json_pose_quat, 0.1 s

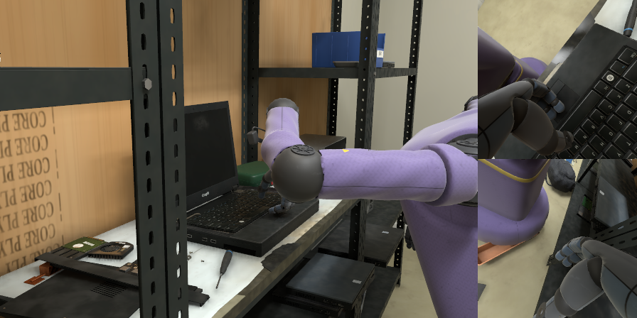R 281 -396 549, -11 -36 -93, 29 88 -38, 83, tips 17 -11 104, 26 92 107, 7 92 107. L 540 233 799, 56 -9 -82, 81 -14 57, 31, tips 17 -17 106, 26 -63 106, 7 -63 106. Camera 119 1137 1100, 48 -86 -20, -87 -49 0
{"right": {"position": [0.281, -0.396, 0.549], "rotation": [0.025, -0.156, -0.969, 0.190], "gripper": 0.083, "thumb": [0.017, -0.011, 0.104], "index": [0.026, 0.092, 0.107], "middle": [0.007, 0.092, 0.107]}, "left": {"position": [0.540, 0.233, 0.799], "rotation": [0.228, 0.730, 0.614, 0.194], "gripper": 0.031, "thumb": [0.017, -0.017, 0.106], "index": [0.026, -0.063, 0.106], "middle": [0.007, -0.063, 0.106]}}

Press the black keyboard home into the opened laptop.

{"right": {"rotation": [0.024, -0.152, -0.969, 0.191]}, "left": {"position": [0.543, 0.236, 0.797], "middle": [0.007, -0.063, 0.107]}}
